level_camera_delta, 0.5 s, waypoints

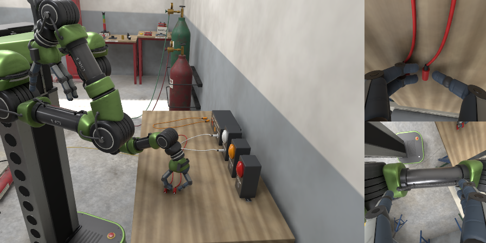R -382 304 787, 0 100 0, 95 0 -32, 126, tips 0 -75 146, 12 74 147, -12 74 147. L 4 807 947, -13 95 -29, 99 10 -10, 23, tips 0 21 130, 12 -20 131, -12 -20 131. Base. Camera 1614, 2 44 90, 100 -5 0

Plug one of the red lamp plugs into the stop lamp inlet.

R500500500 L501504499500499500500t500500500i500499500m500500500 B500501500
